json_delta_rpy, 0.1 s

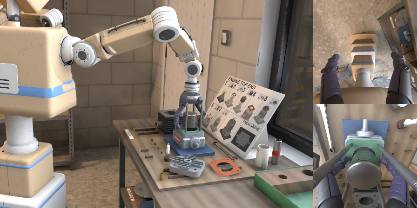R 192 -650 113, -1 0 -100, -48 88 1, 82, tips 0 -50 146, 0 48 147. L 282 -30 212, 0 0 -100, 0 -100 0, 126, tips 0 75 146, 0 -74 147. Base. Camera -1009 -732 529, 95 18 -27, 19 -98 4

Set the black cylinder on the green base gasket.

{"right": {"grip": 0.73, "index": {"index_x": 0.0, "index_y": -1.5, "index_z": -0.1}}}
